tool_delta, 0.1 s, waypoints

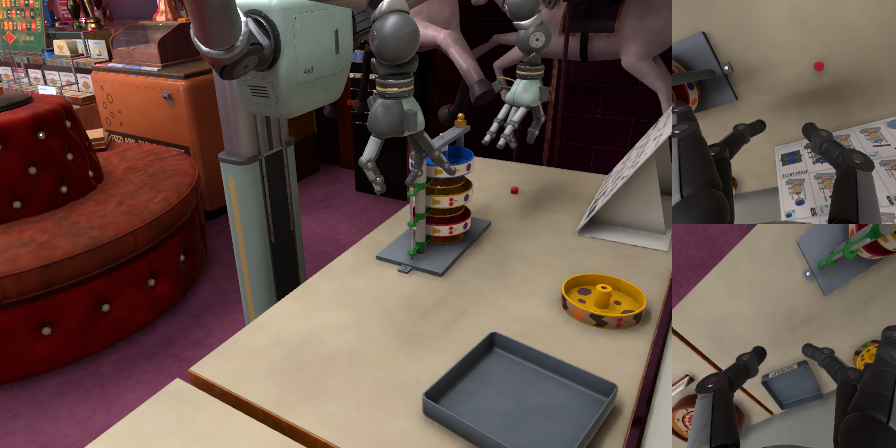R 81 338 867, -1 100 0, 91 1 41, 41, tips 0 -30 145, 23 102 129, 0 29 147, -23 98 133. L 425 405 1265, -3 100 0, 84 2 54, 41, tips 0 30 144, 23 -101 131, 0 -29 146, -23 -102 129. Base. Camera 1385, -3 43 90, 100 6 0

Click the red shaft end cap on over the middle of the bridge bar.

R501499500500500500501t500500499i500500500m500500500r500504496 L540548562498499568501t500500500i500498498m500500500r500500500 B500500500
